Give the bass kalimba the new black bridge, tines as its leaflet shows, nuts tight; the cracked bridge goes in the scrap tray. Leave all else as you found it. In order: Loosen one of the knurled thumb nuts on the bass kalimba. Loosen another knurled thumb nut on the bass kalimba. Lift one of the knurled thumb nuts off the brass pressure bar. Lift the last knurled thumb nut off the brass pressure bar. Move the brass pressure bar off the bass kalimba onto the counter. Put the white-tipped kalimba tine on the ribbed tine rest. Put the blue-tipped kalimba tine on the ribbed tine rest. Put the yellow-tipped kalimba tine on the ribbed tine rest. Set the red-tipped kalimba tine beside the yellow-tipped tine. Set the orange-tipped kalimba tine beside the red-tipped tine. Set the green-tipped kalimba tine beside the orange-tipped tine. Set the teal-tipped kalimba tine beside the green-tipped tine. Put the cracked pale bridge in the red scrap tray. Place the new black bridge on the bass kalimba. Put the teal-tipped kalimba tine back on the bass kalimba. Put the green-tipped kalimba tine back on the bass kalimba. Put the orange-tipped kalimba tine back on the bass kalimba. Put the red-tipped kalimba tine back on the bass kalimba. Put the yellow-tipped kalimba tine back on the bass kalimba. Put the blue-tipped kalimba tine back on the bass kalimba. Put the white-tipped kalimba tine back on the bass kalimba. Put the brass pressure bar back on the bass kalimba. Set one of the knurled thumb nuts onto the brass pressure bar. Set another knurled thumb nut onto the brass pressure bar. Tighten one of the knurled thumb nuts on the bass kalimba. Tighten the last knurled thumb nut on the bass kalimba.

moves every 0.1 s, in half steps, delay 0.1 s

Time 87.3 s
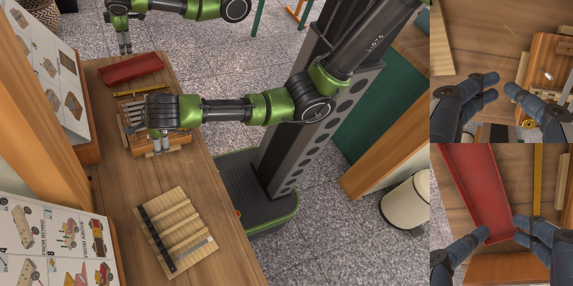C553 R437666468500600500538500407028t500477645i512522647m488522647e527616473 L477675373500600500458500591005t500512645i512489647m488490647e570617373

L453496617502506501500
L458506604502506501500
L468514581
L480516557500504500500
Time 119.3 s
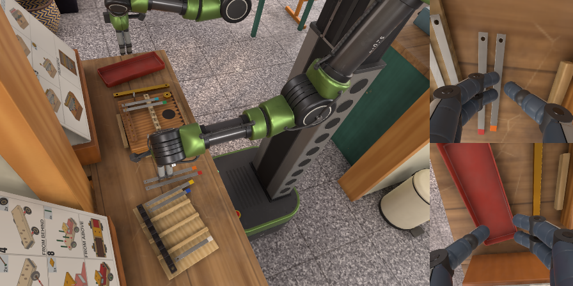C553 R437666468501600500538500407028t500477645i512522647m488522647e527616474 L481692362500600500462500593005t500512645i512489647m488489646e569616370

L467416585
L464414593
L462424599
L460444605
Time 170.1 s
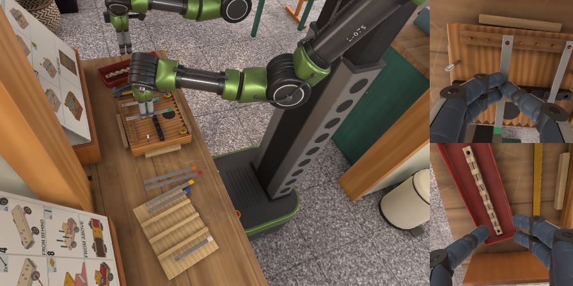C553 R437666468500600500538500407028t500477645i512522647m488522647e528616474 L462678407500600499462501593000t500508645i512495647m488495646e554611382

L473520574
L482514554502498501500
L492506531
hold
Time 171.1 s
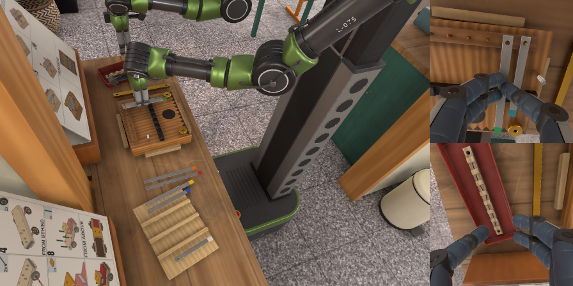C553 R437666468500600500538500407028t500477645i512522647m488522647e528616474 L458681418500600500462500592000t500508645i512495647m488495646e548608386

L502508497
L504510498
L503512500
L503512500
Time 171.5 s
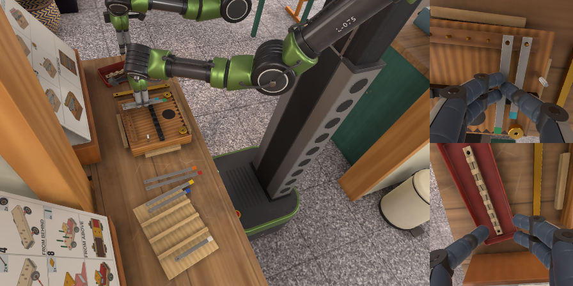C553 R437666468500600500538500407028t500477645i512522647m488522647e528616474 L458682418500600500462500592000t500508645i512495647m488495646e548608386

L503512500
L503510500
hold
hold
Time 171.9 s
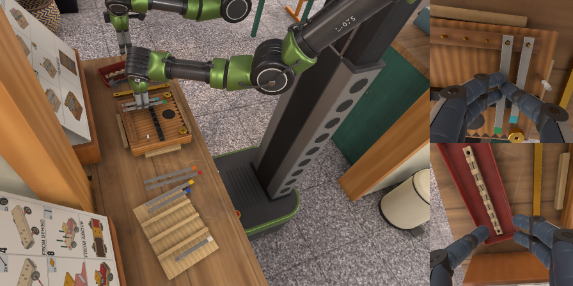C553 R437666468500600500538500407028t500477645i512522647m488522647e528616474 L458684418500600500462500592000t500508645i512495647m488495646e548608386

L503498500
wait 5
Lm500506497
Lt500494497i500504497m500504498
Lt500500499i500499499m500499499
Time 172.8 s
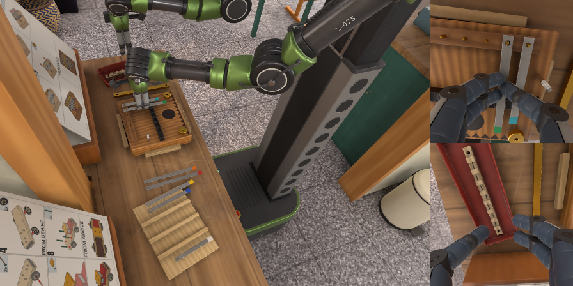C553 R437666468500600500538500407028t500477645i512522647m488522647e528616474 L458684418500600500462500592000t500508645i512495647m488495646e547608386

Lt500504500i500495500m500495500
hold
Lt500504501i500495501
L504496498i500498500
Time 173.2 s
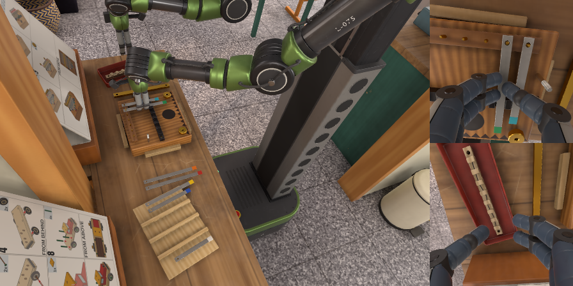C553 R437666468500600500538500407028t500477645i512522647m488522647e528616474 L458684418500600500462500592001t500510645i512492646m488491646e547608386

L502484497
L506470492
L511462478
L521464458
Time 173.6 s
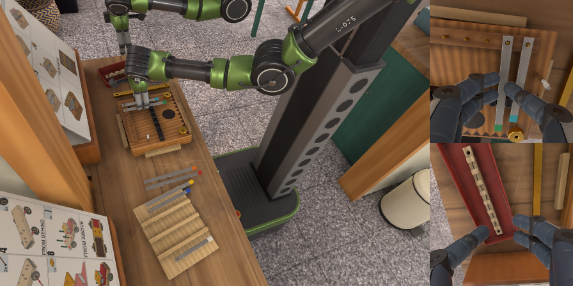C553 R437666468500600500538500407028t500477645i512522647m488522647e528616474 L458683418500600500462500592005t500512645i512490646m488490646e548608386

L531468431
L540470408
L546470390500502500500
L552472379
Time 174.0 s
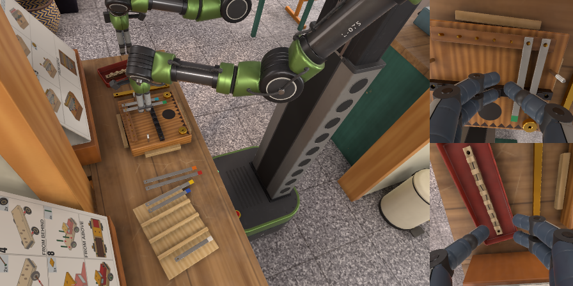C553 R437666468500600500538500407028t500477645i512522647m488522647e528616474 L462677410500600500462500592005t500512645i512490646m488490646e554611382

L554478373
L554488373
L551506376
L549526382
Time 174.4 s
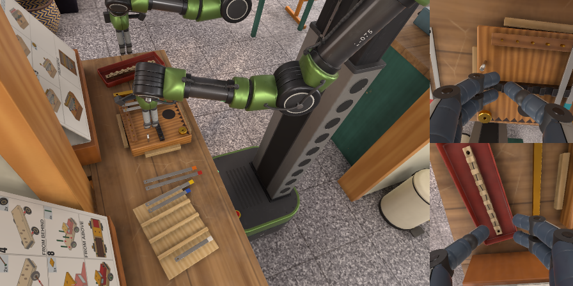C553 R437666468500600500538500407028t500477645i512522647m488522647e528616474 L469674390499600500462499593005t500512645i512490646m488490646e563615377

L548550388
L546564394
L543568405
L536562417
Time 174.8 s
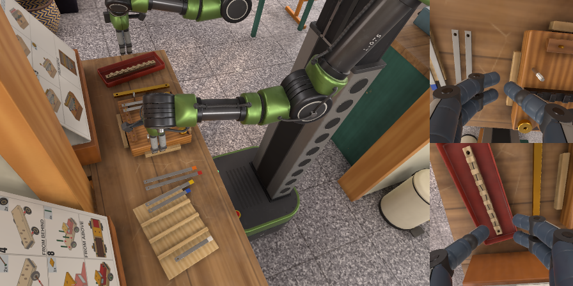C553 R437665468500600500538500407028t500477645i512522647m488522647e528616474 L477680372500600500463500593005t500512645i512490646m488490646e568616373

L529550437
L522538454
L513522472
hold
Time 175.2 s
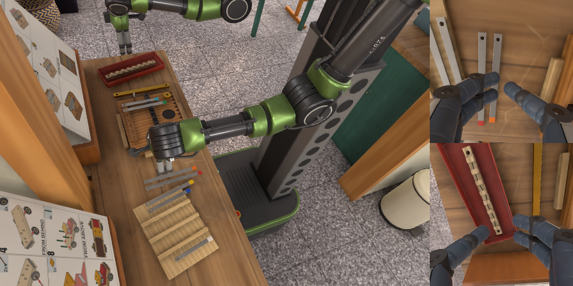C553 R437665468500600500538500407028t500477645i512522647m488522647e528616474 L482689360500600500463500593005t500512645i512490646m488490646e569616370

hold
hold
hold
L502510501
L502522501
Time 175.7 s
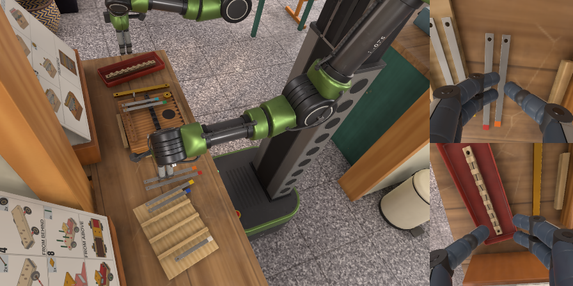C553 R437666468500600500538500407028t500477645i512522647m488522647e528616474 L482690359500600500463500593005t500512645i512490646m488490646e569616370

L502532501
L502534501
L503532500
L503528500
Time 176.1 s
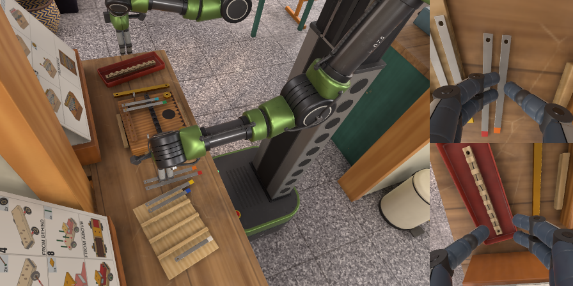C553 R437666468500600500538500407028t500477645i512522647m488522647e528616474 L482695359500600500463500593005t500512645i512490646m488490646e568616369

L503518500
hold
hold
Lt500496500i500504500m500504500
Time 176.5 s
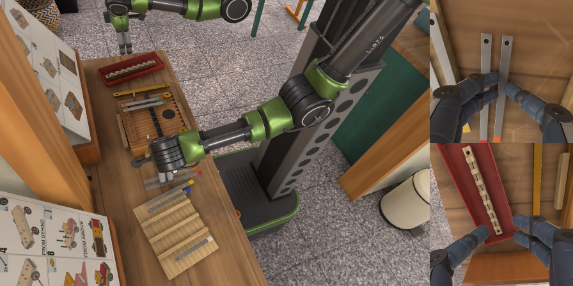C553 R437665468500600500538500407028t500477645i512522647m488522647e528616474 L482698359500600500463500593005t500512645i512490646m488490646e567616369

Li500505500
Lt500495500m500504500
Lt500499500i500501500m500501500
Lt500496499i500504499m500503499
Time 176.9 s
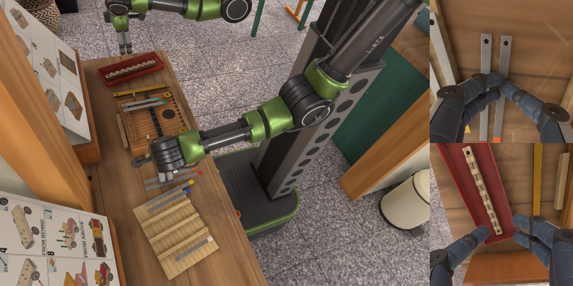C553 R437665468500600500538500407028t500477645i512522647m488522647e528616474 L482698359500600500463500593000t500508645i512493647m488493646e567616369

Lt500493497i500506498m500506498
Lt500491496i500508497m500507497
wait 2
L502484504
L500464507
L491442526
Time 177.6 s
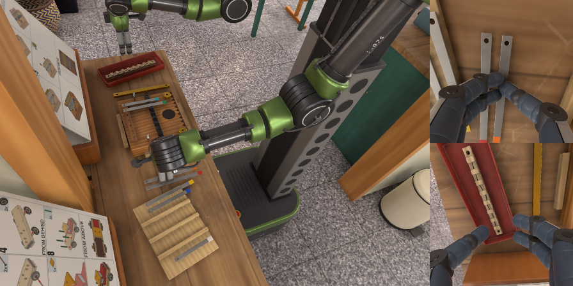C553 R437666468500600500538500407028t500477645i512522647m488522647e528616474 L482697359500600500463500593000t500507645i512494647m488494646e567616369

L484428545
L473418570
L465410588
L462410599
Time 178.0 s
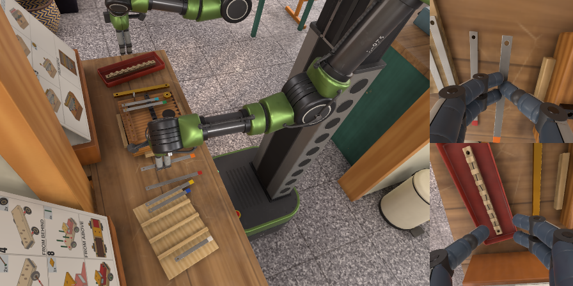C553 R437665468500600500538500407028t500477645i512522647m488522647e528616474 L479686366500600500463500593000t500507645i512494647m488494646e569616371

L460418605
L457442612
L453468622
L451496630
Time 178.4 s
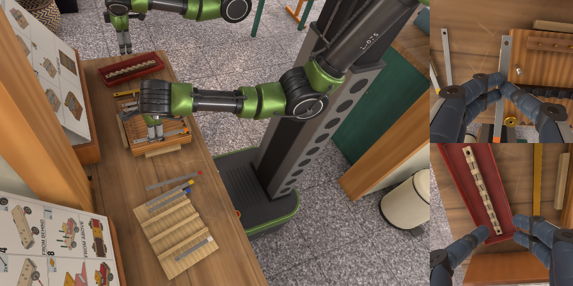C553 R437666468500600500538500407028t500477645i512522647m488522647e528616474 L472675383500600499463501593000t500507645i512494647m488494646e566616374

L450516632
L454530623
L459532609502498501500
L469528586
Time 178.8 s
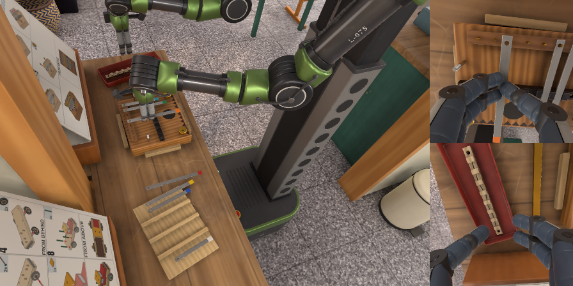C553 R437666468500600500538500407028t500477645i512522647m488522647e528616474 L463678405501600499462501593000t500507645i512494647m488494646e556612381

L478520563
L488512536
hold
hold
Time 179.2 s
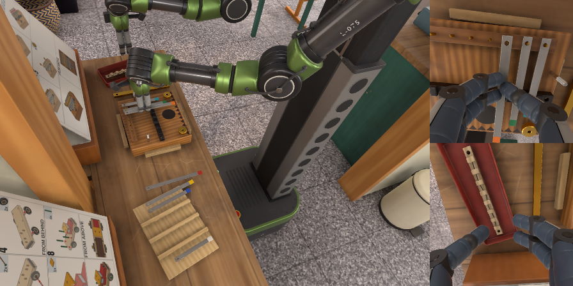C553 R437666468500600500538500407028t500477645i512522647m488522647e528616474 L460681413500600500462500592000t500507645i512494647m488494646e552610384

L502498501
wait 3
L501500498500502500500
L502504497
L502508497
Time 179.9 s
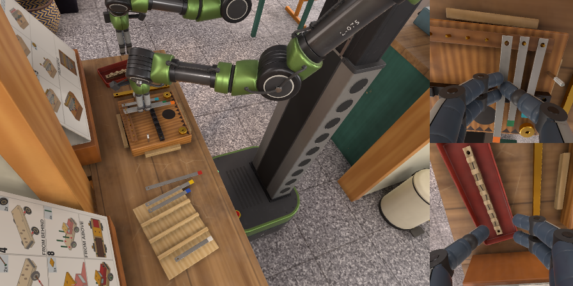C553 R437666468500600500538500407028t500477645i512522647m488522647e528616474 L460681413500600500462500592000t500507645i512494647m488494646e551610384

L504510498
L503512500
L503512500
L503512500
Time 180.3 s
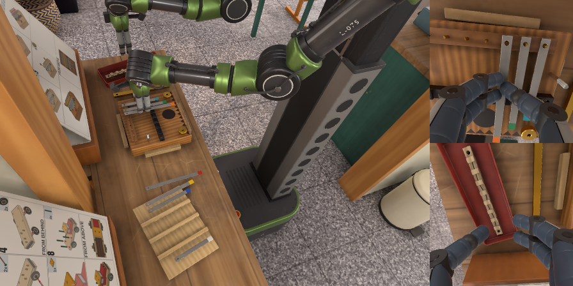C553 R437666468500600500538500407028t500477645i512522647m488522647e528616474 L460682413500600500463500593000t500507645i512494647m488494646e551610384

L503510500
hold
hold
hold
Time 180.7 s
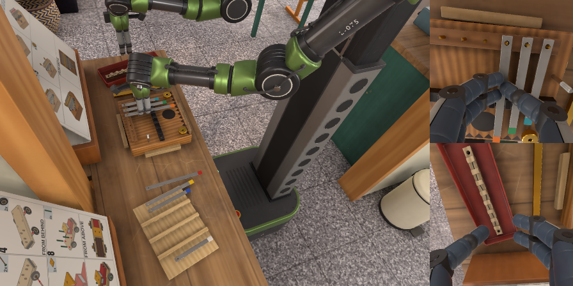C553 R437666468500600500538500407028t500477645i512522647m488522647e528616474 L460684413500600500462500593000t500507645i512494647m488494646e550609384

hold
Lt500495497i500504498m500504498
Lt500500499i500499499m500499499
Lt500504500i500496500m500496500
Lt500505501i500495501m500495501
Lt500505501i500495501m500496501
L503496500t500504501i500498500
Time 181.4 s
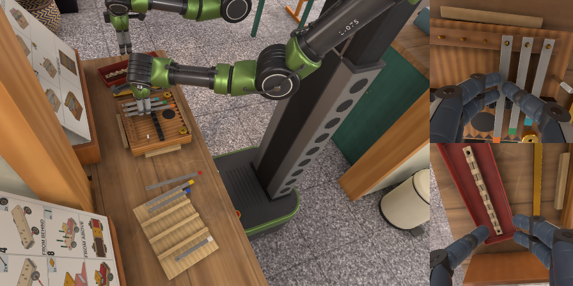C553 R437666468500600500538500407028t500477645i512522647m488522647e528616474 L460684413500600500463500593002t500510645i512491647m488491646e550609384

L502484497
L505470494t500500501
L511462478t500499500
L517460460
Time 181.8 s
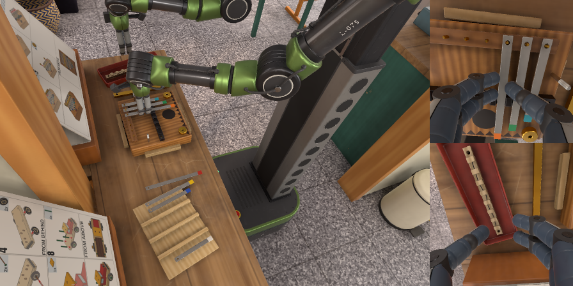C553 R437666468500600500538500407028t500477645i512522647m488522647e528616474 L460682413500600500463500593006t500513646i512490646m488489647e551610384

L529462434
L538464411
L547468393
L551472381
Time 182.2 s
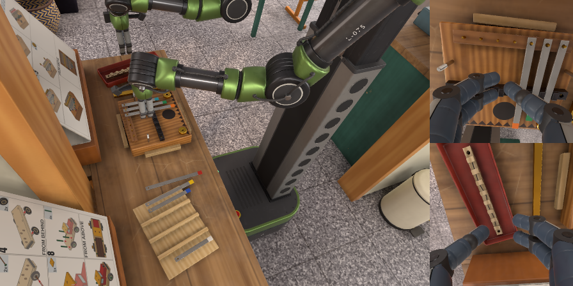C553 R437666468500600500538500407028t500477645i512522647m488522647e528616474 L464676403500600500463500593005t500512646i512490646m488489647e556612381

L554484376
L553496375
L552520379
L549540382
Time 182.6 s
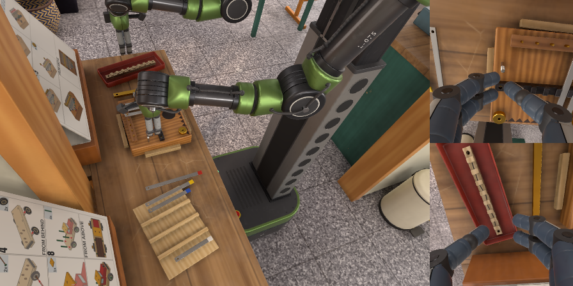C553 R437665468500600500538500407028t500477645i512522647m488522647e528616474 L472674384500600501463499593005t500512646i512490646m488489647e564615375

L548556388
L547562393
L542560402
L539554414
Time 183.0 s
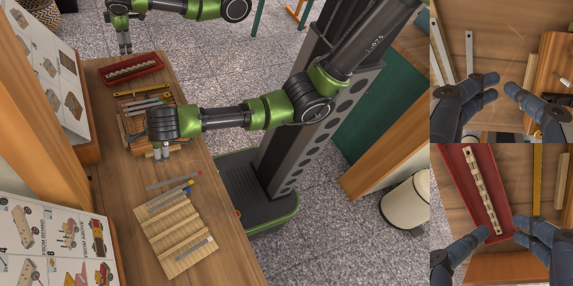C553 R437666468500600500538500407028t500477645i512522647m488522647e528616474 L479682366500600501463499593005t500512646i512490646m488489647e569617372

L530542433
L524530451
L514518471
hold
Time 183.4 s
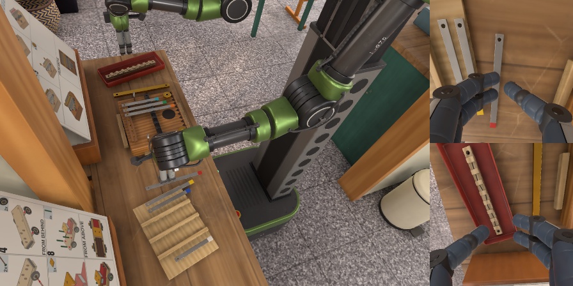C553 R437665468500600500538500407028t500477645i512522647m488522647e528616474 L484689355500600501463499593005t500512646i512490646m488489647e570617369

hold
hold
hold
L502510501
L503522500
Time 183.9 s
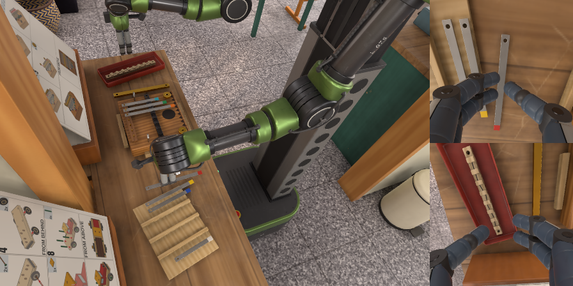C553 R437666468500600500538500407028t500477645i512522647m488522647e528616474 L484690354500600500463500593005t500512646i512490646m488489647e570617368

L503532500500498500500
L503532500
L502530501
L502526501
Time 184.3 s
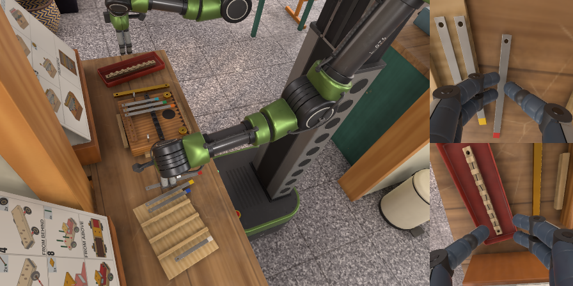C553 R437666468500600500538500407028t500477645i512522647m488522647e528616474 L484695354500600500462500592005t500512646i512490646m488489647e569616368

L502518501
hold
hold
Lt500495500i500504500m500504500
